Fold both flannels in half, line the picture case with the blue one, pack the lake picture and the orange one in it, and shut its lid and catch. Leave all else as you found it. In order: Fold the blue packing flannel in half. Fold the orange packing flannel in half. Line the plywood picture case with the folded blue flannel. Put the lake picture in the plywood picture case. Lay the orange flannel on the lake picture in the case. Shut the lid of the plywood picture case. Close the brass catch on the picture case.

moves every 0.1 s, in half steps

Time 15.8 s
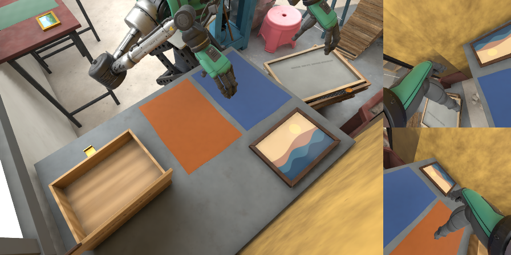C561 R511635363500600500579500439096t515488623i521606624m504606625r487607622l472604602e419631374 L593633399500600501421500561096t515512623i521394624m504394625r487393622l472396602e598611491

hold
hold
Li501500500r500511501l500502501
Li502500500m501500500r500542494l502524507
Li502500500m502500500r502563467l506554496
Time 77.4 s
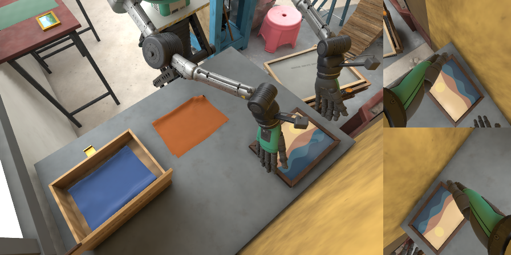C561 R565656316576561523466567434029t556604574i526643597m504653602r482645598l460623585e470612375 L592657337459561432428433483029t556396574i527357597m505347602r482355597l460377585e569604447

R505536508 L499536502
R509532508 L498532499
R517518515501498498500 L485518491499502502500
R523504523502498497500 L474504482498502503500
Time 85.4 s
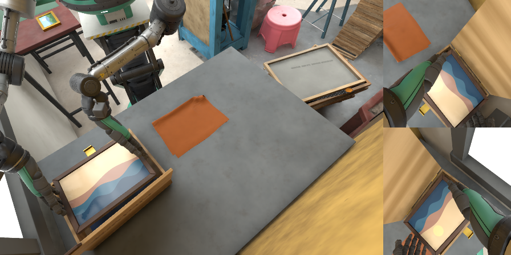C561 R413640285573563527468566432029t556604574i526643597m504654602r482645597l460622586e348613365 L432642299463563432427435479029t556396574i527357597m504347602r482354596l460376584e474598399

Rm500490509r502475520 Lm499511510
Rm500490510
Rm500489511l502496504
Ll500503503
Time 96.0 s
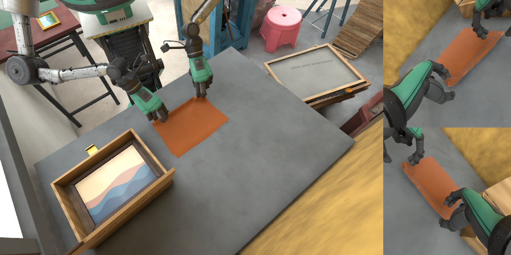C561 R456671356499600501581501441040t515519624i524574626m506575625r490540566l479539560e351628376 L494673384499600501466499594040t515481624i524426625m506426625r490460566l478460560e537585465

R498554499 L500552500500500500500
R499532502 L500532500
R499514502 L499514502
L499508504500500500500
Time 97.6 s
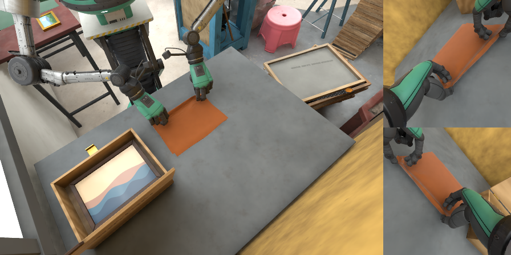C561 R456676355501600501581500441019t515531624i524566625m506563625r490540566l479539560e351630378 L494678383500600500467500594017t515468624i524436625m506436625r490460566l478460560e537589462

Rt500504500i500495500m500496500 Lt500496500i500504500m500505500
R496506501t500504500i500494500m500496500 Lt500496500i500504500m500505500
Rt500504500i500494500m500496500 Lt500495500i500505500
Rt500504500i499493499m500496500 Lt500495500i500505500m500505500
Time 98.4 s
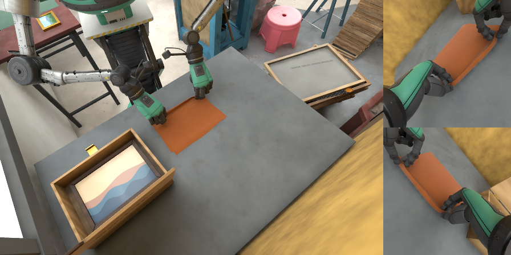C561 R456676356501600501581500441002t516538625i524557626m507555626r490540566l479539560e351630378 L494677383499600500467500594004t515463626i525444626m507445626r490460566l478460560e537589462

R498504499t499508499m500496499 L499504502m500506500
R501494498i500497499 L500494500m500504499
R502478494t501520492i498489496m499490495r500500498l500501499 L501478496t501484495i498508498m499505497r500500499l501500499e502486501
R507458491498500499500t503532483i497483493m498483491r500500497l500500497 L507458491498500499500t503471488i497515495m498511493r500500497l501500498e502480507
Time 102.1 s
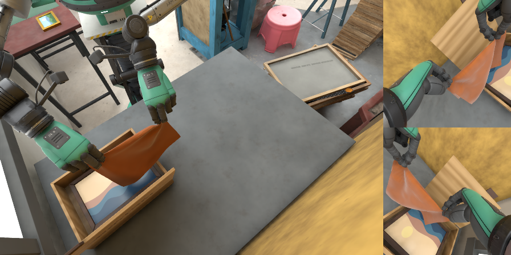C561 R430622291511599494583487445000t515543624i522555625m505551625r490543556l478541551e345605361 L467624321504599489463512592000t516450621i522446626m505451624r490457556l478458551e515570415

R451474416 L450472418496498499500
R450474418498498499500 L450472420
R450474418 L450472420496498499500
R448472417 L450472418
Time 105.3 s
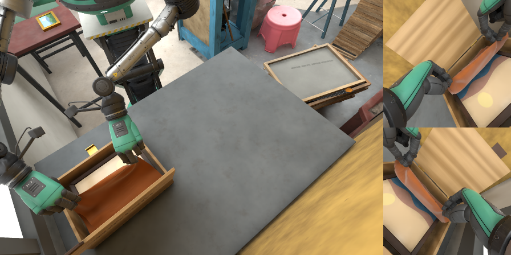C561 R407651276514599491583483447000t515543624i522555625m505551625r490543556l478541551e343610365 L442652306506599484461517591000t516450621i522446626m505451624r490457556l478458551e485585398

R468536539505500505500 L466538538508500502500
R468536539505500505500 L466536538508500502500
R466536538505500505500 L466536538508500502500
R466534540503500505500 L466536540506500502500
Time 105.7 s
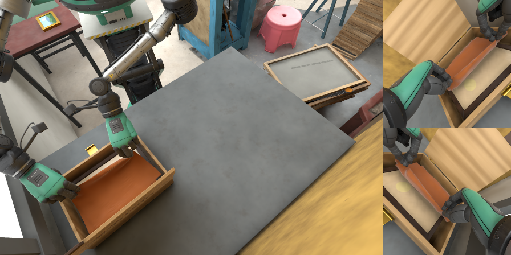C561 R399659284510599494584488447000t515543624i522555625m505551625r490543556l478541551e334614370 L435660314505599490461511591000t516450621i522446626m505451624r490457556l478458551e484589398

R469532537503500505500 L469532537505500504500e496528505
R481520522 L481520524e499522504
Le499512502
hold
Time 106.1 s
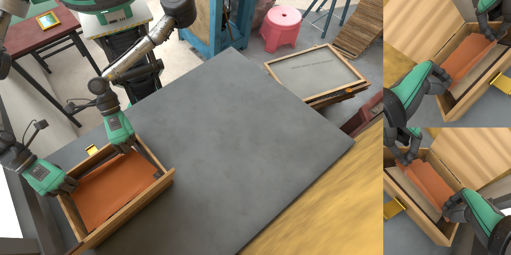C561 R396662288508600495584490447000t515543624i522555625m505551625r490543556l478541551e329615374 L432664318503600491461509592000t516450621i522446626m505451624r490457556l478458551e483594399

R502498501
hold
hold
Rt505536478 L500496500t504472483r499500500
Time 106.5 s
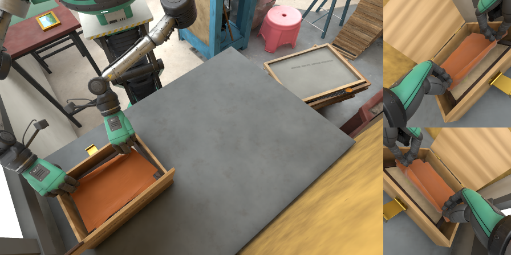C561 R396662288508600495584490447000t515543624i522555625m505551625r490543556l478541551e329615374 L432664318503600491461509592000t516450621i522446626m505451624r490457556l478458551e483594399

R500496500t503524487i499489495m500492494r499499502l500500501 L500496500t502484490i498512494m500507494r499501502l500501501
R500494500t501498497i501506499m501510499r500499503l501499505 L500494500t500508500i501495499m501492499r500502506l501501503
R500492500t499478500i501515500m501518500r500498508l501497506 L500494500t498525503i501488500m501482501l501503506
R500492500t499474501i500520500m501522501r500499505l501498506 L500494500t497529504i501488500m501480502l501502507
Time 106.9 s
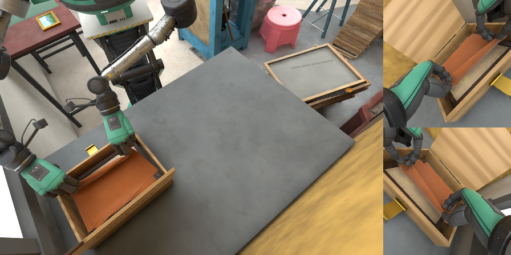C561 R396661288508600495584490447017t515532624i523565625m506564624r490541562l479539556e328614374 L432663318503600491461509592011t516463623i524437625m506438624r490459561l479461556e483593399

R500488500m500516501 L500490500t497526503i500491500m500483502r500502504
R500466500t500492500i500506500m500507500r500500502 L500464500t499508501i500496500m500495501
R501438498t500499500m500501500r500500502l500500501 L501440502m500501500r500500502
R508422492499504498500r500500502l500500501 L509434511t500497500r500499501
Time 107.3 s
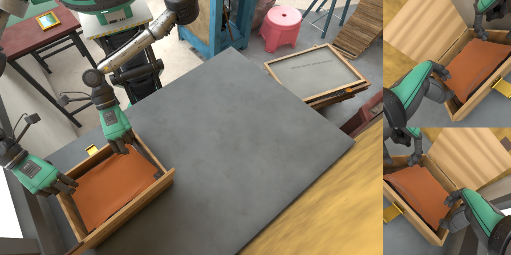C561 R396652288508600495584490446041t515519624i523575625m506575625r490541565l479539559e327612373 L432654318503600491461509592032t515477625i524431625m506430625r490460565l479461559e485590399

R517416484495508495500r500500502 L517444519502500501500r500499501e534466505
R531416471490514491500 L531464531504500501500
R540420461487518488500 L542484543504500501500r500500501
R547422457485520487500 L549494549504500501500
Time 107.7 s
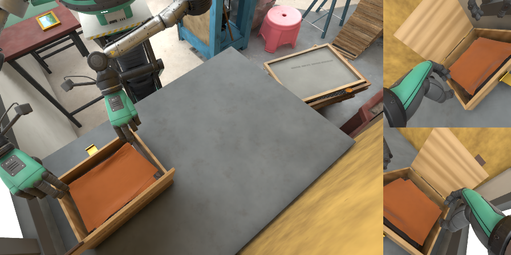C561 R403634281514598486576480438040t515519624i523574625m506574625r490541566l479539559e330609369 L439647326502600493461508592030t515476624i524431625m506430625r490460566l479461559e495585402

R548422455483522485500 L550498551506500502500
R548422455483522485500 L549498553506500502500e559490535
R548422455483524487500 L549496553506500502500e556488536
R548422455483524487500 L550496551e555490540
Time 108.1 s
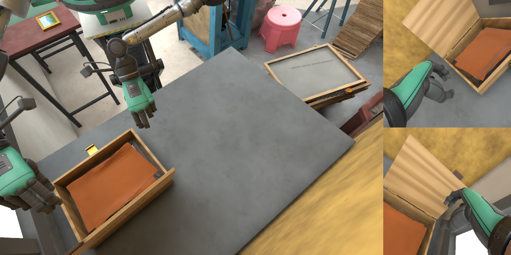C561 R414617270521594472562465429040t515519624i523574625m506574625r490541566l479539559e338607364 L450646338501600496461504592030t515476624i524431625m506430625r490460566l479461559e508583409

R548424455482522484500 L550498551506500502500e552494544
R548420455482522484500 L550496551e551492547
R548424455483522487500 L548496551506500502500e549492549
R548434455483522487500 L543496545e541492545
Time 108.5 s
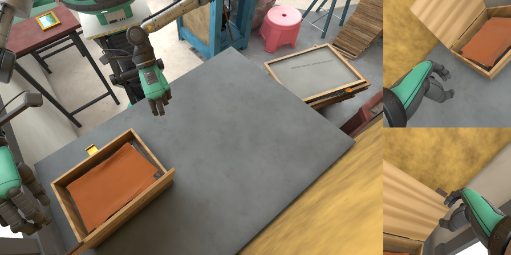C561 R424600259525587457545450426040t515519624i523574625m506574625r490541566l479539559e350603359 L461645349500600499461501592030t515476624i524431625m506430625r490460566l479461559e520582419

R548446455483520487500 L537496537504500501500
R547470449490514493500 L526498526504500501500
R547490445 L515498514
R544506446 L507500506
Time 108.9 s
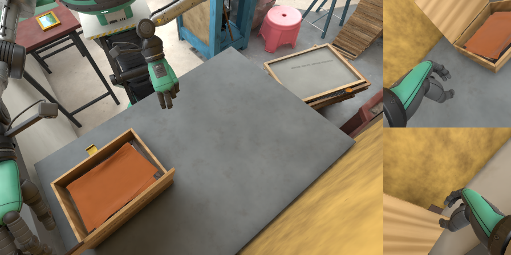C561 R435594248525583450536444425040t515519624i523574625m506574625r490541566l479539559e365597356 L466645354500600500461499592030t515476624i524431625m506430625r490460566l479461559e525581426

R538518454
R522530473
R507540491
R496544501
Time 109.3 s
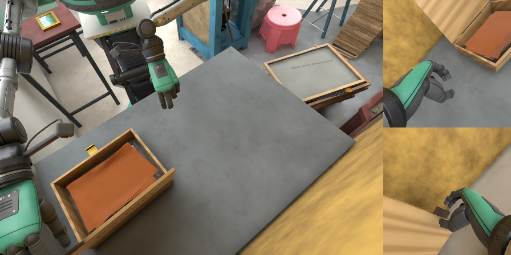C561 R439601243525583450536444425040t515519624i523574625m506574625r490541566l479539559e374591355 L466645354500600501461499592030t515476624i524431625m506430625r490460566l479461559e525581426

R494540507
R495526505
hold
hold
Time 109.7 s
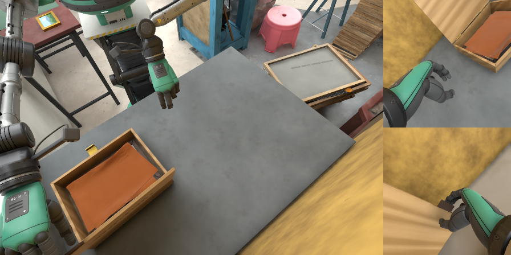C561 R438605244525583450536444425040t515519624i523574625m506574625r490541566l479539559e373595356 L466645354500600501461499592030t515476624i524431625m506430625r490460566l479461559e525581426

hold
R496498505t500505500i500496500m500496500 Lt500495500i500505500m500505500
R491496510
R483494518i500496500m500496500e464516502 Lt500495500i500505500m500505500
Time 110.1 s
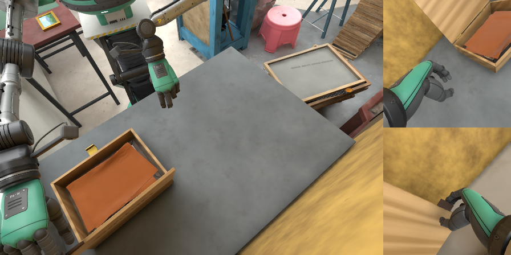C561 R437605245525583450536444425034t515523624i523571625m506571625r490541566l479539559e371597356 L466645354500600501461499592023t515473624i524434625m506434625r490460566l479461559e525581426

R475490530498498499500t500503500i500499500m500499500 Lt500496500i500505500m500505500
R461490549t501513497i500494499m500494498r500500498l500501498 Lt500496500i500505500m500505500
R449490565t502524492i499489497m499489496r500500497l501500497 Lt500496500i500505500m500505500
R441494569499500498500r500500497l501500497 Lt500496500i500505500m500505500
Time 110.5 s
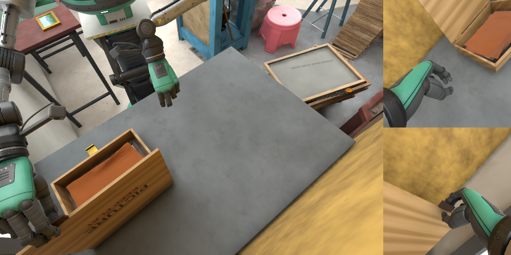C561 R428603256525582449536443427008t517540620i523562623m506564623r490541564l479539557e356605359 L466645354500600501461499592011t515467624i524441626m506441625r490460566l479461559e525581426

R441500569t499488503i501505501m500504502r500500502l500500502 Lt500496500
R443506569t498480506i501508503m501506503r500500502l500500502 Lt500497499i500502499m500502499
R444514567500500500500t498479505i501507502m501506503r500500502 Lt501487496i499507498m499506498r500499498l500500498
R444522565498500499500t499494502m500501501l500500501 Lt500498500i500501500m500501500r500499500l500500501
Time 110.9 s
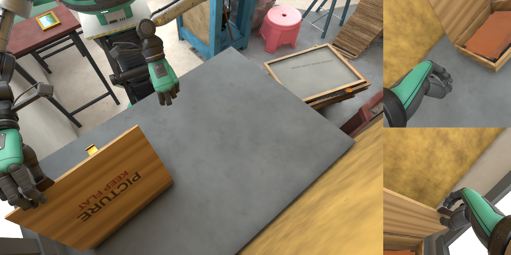C561 R415605271526581447536441427033t514521625i524569625m507570626r490540566l479539559e338612367 L466645354500600501461499592000t515458622i523447624m506446624r490460565l479461558e525581426

R444530565t500501500 Lt501493498i499504499m500503499r500500499l500500499
R445536564500498500500m500499499 Lt500505502i500497501m500497501r500500501l500500501
R448542560499498498500t501504499e421500559
R451550557497498497500
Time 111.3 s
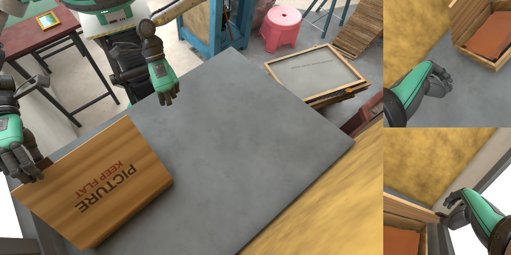C561 R404613285527580446535439429030t515524625i524569625m507569625r490540566l479539559e321615379 L466645354500600501461499592003t515462624i523444625m506444625r490459566l479461559e525581426

R454558554495496496500
R459564551493494496500
R462568547489494495500
R463574544488494492500
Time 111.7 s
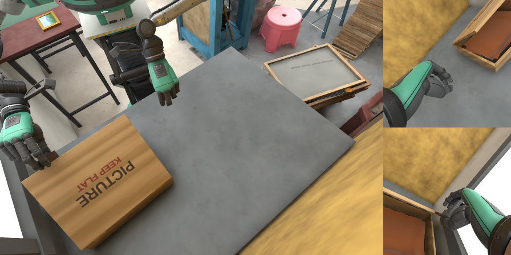C561 R395627295532575441536433435030t515525624i524569625m507569625r490540566l479539559e310617395 L466645354500600501461499592004t515463624i523444625m506444625r490459566l479461560e525581426

R466578538490494493500
R472582534489494495500t500502499
R475584530487494494500
R480582526488494492500
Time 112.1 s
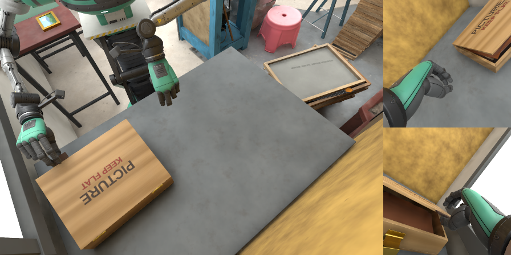C561 R389645302538567436535426443029t515525624i524569625m507569625r490540566l479539559e311627413 L466645354500600501461499592004t515463624i523444625m506444625r490459566l479461560e525581426

R484578518490494493500
R490566514491494493500
R495554509493496496500
R496546505497498497500t500502500
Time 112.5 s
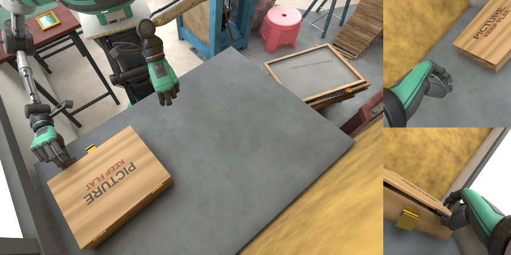C561 R387658304543561433533421449029t515525624i524569625m507569625r490540566l479539559e318634421 L466645354500600501461499592004t515463624i523444625m506444625r490459566l479461560e525581426

R499542504497498497500
R499538504497498497500
R499534502497498497500t500499500
R498520501498498499500
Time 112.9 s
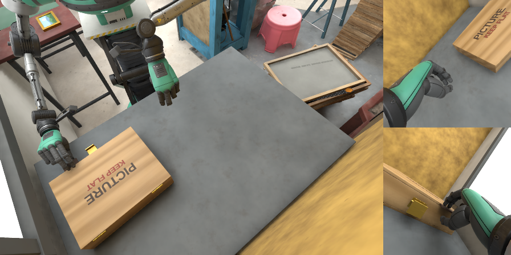C561 R386665305546557432532418452031t515526624i524571625m507572625r490540566l479539559e323637422 L466645354500600500461499592004t515463624i523444625m506444625r490459566l479461560e525581426

Ri500498500
R501514498m499495500
Ri499495500m499493500
Ri499494499m500493499
Ri499494499m500492498
Ri500493499m500491498 L499500496
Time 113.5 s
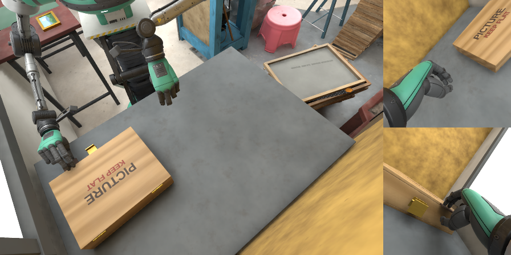C561 R386665305546557432532418453032t515525624i524572626m506573626r490540566l479539559e323637422 L466645354500600500461499592004t515463624i523444625m506444625r490459566l479461560e525581426

Ri500493499m500491498 L500500494
Rm500490498
Ri499493499
Ri499493499m500490498
Ri499492499m500489498
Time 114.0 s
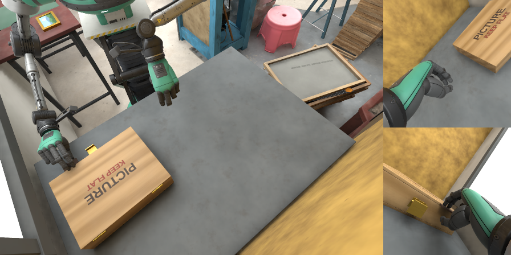C561 R387664305546557432532418453031t515525624i524570626m506572626r490540566l479539559e323637422 L466645354500600500461499592004t515463624i523444625m506444625r490459566l479461560e525581426

R498514501t500493501i500500499m500496498 L496502486502502501500
R494514507t500487500i500507499m500504498 L489504466508506502500
R490512512t500483500i500515499m499511498 L480506451511510505500
R488506513t500482500i499520499m499517498 L477506448513512506500
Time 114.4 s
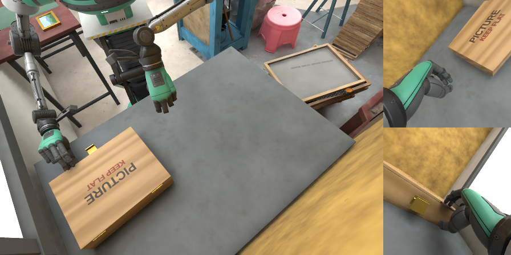C561 R385666307545558432532419452056t515511624i524582625m506581625r490540566l479539559e322637423 L463646346497600507466492594004t515463624i523444625m506444625r490459566l479461560e522582422

R488498513i499518499m499516499 L479506448512510503500
R490494514i500508500m500510500 L480504451512510503500
R490496514i500500501m501502501 L480504451512512503500e464498465
R490498514i501497501 L481506449511512505500e460498464
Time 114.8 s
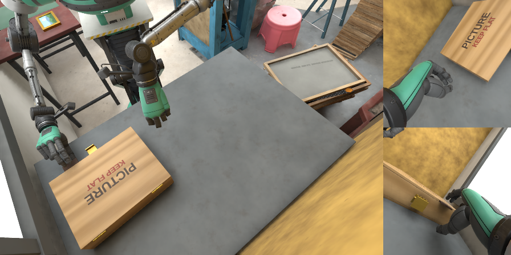C561 R383665310545559433533419451078t515501624i523594625m506593625r490540566l479539559e320636426 L458648336496598517474482595004t515463624i523444625m506444625r490459566l479461560e514582414

R492498512 L481506449511510505500
R496498513i500499500 L478506452510510503500
R503500518 L473506455508508502500
R512504522497500497500 L468506460
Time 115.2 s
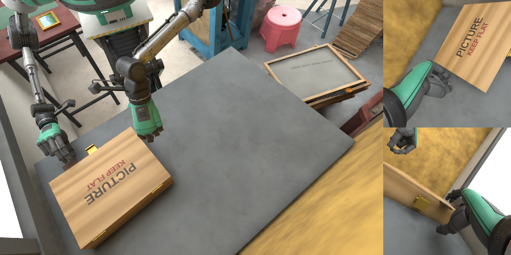C561 R382665312545559433533419451077t515501624i524593625m507592625r490540566l479539559e319635429 L454649327495597525481474595004t515463624i523444625m506444625r490459566l479461560e503583406

R522506527495498496500 L464506465
R527506528495496496500 L462506466
R529508529495496496500 L462508466
R528510526495496495500 L460508466
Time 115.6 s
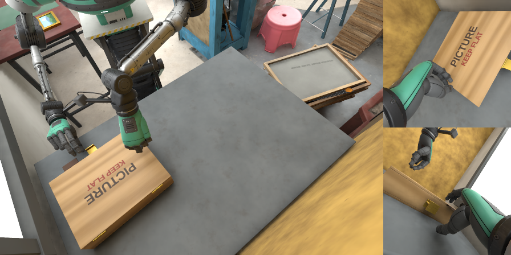C561 R389667319548554431531416456077t515501624i524593625m507592625r490540566l479539559e324637434 L445651318495597526481474595004t515463624i523444625m506444625r490459566l479461560e492585400

R530510527495496495500 L462506466
R530508527497496497500 L462506466
R528508520497498497500 L468508472
R528506506497498497500 L476512481
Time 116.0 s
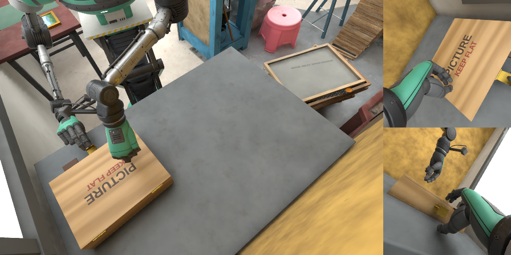C561 R395668324551551430530414459073t514505625i524593625m507592625r490540566l479539559e328639437 L437653312495596526481474595004t515463624i523444625m506444625r490459566l479461560e478587397

R528506489 L487516488
R527506476t502495500 L496520493498500499500
R527504470 L501522496
R526504468t502493499 L500522500
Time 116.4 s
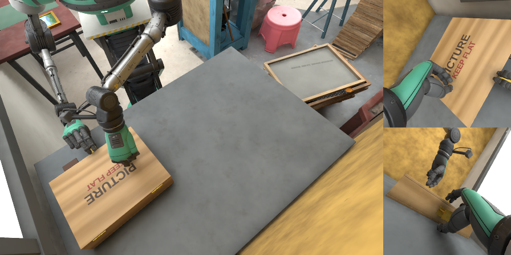C561 R401669319552550430530413460072t515506625i524593625m507592625r490540566l479539559e331642433 L436657311495597525481474595004t515463624i523444625m506444625r490459566l479461560e474589396

R520498472t501492499 L500520500
R513486483t501491499 L500516500
R507474491t500492499 L500512500
R504466495t500497500 L500510500
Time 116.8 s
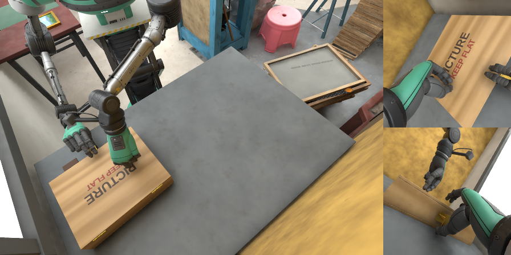C561 R403665316551551431530414459082t516496624i524593625m507592625r490540566l479539559e332642430 L436660311495597525481475595003t515463624i523445625m506444625r490459566l479461560e473591396

R501464496t499502500 L501512502
R504466495t499505501 L501516502
R507470490t499505501 L501518504i501497501
R510474486t499505500 Li501496501
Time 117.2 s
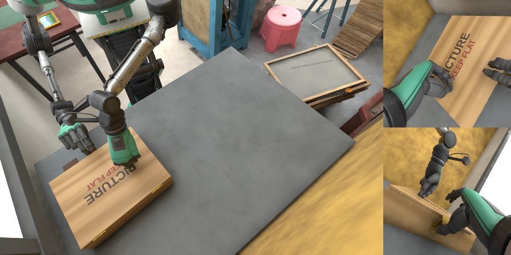C561 R404658314551550431530414459078t515500624i524593625m507592625r490540566l479539559e330641428 L436660310495597524481476595002t515463624i523447624m506445624r490459566l479461560e473591396

R510480486 L498516508i501495502m501499501
R510482486 L495516511i502494502
R510486486 L494516513m501498502
R510486486t500504501 L492516514i502493502
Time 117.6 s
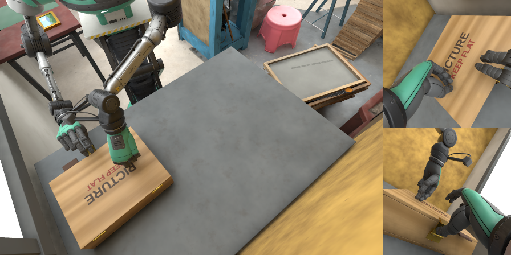C561 R406655313551551431530414459081t514497624i524593625m507592625r490540566l479539559e330641426 L435660311495597523481476595002t515463624i523446624m507445625r490459566l479461560e473591397

R513486485t500507501 L490518512
R513486483t501510501 L493518510i502493503m500497502
R511488484t501514502 L493518510i502493503
R510490486496500499500t501517502 Li502492503
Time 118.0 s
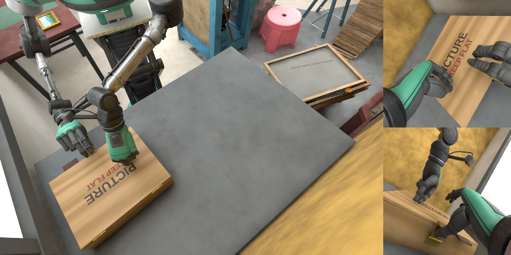C561 R407653311551552431531415458087t515491623i524593625m507592625r490540566l479539559e330641424 L434660312495597523481476595003t515463624i524445625m506444626r490459566l479461560e475591397

Rt501519502 Lm500497501
Rt501522502
Rt501524501 L496520505
R498500499t501526501 L497516503t500505500i501486502m500492501
R483508518t501527500 L502508499t500511500i502478501m500485500
